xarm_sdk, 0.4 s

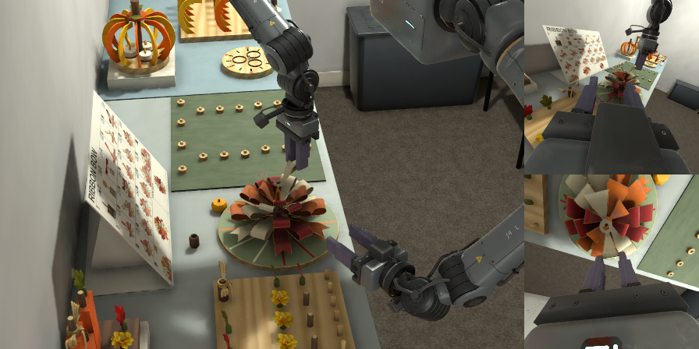R 282 -47 173, 0 0 -100, 27 -96 0, 27. L 317 283 221, 33 -95 -1, -95 -33 -1, 49. Base. Camera 838 1339 1255, -26 -76 -60, -94 34 -2
right.set_servo_cartesian([281.6, -46.9, 173.5, 179.9, -0.1, 15.8])
right.set_gripper_position(243)
left.set_servo_cartesian([316.8, 283.4, 221.1, -125.4, -89.5, -125.5])
left.set_gripper_position(443)
base.move(0.0, 0.0, 0.0)

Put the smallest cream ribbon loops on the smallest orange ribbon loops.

right.set_servo_cartesian([282.6, -46.4, 171.2, 179.9, -0.2, 15.9])
right.set_gripper_position(181)
left.set_servo_cartesian([316.8, 283.6, 221.2, -126.1, -89.5, -124.9])
